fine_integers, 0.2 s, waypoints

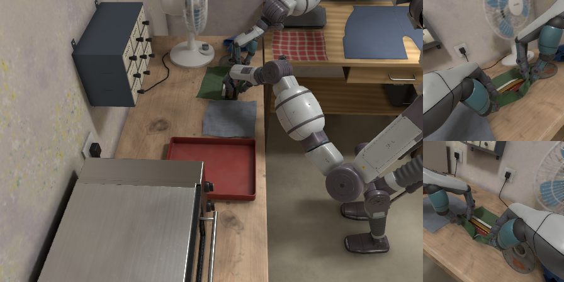R 681 -254 878, 7 29 -95, 97 19 13, 0, tips 21 51 154, 31 67 155, 5 62 155. L 704 -125 865, 21 -29 -93, -92 27 -29, 15, tips 22 -38 153, 30 -72 155, 6 -74 155. Base. Camera 677 1075 1855, 8 -67 -74, -100 -7 -4
68119,-25447,87777,-18793,-23202,-4135,0,2147,5112,15400,3077,6699,15529,544,6159,15503,70416,-12476,86467,18006,-25050,5725,1493,2179,-3762,15334,3001,-7156,15501,581,-7435,15475,0,0,0

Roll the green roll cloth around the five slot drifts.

68114,-25454,87772,-18794,-23202,-4136,0,2232,6466,14965,2987,5801,15203,603,5643,15230,70221,-12317,86559,17980,-24943,5496,513,2179,-4262,15334,3001,-6556,15501,581,-6835,15475,7,1,-1
